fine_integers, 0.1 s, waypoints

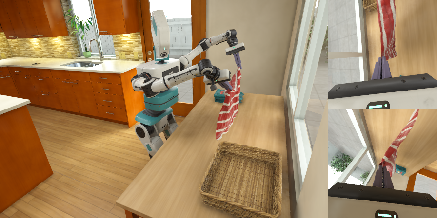R 611 -103 1165, 18 77 -61, -95 -3 -31, 3. L 532 332 1168, 39 -23 -89, -91 -22 -35, 2. Base. Camera 983 -1164 1558, -57 71 -42, 80 59 -8
61054,-10265,116523,-17473,14586,5040,329,53173,33178,116759,-22845,19108,-7084,199,0,0,0

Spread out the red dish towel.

62958,-9474,116023,-17060,14315,4688,571,55179,34669,116259,-22994,19138,-7100,0,-40,2,-4
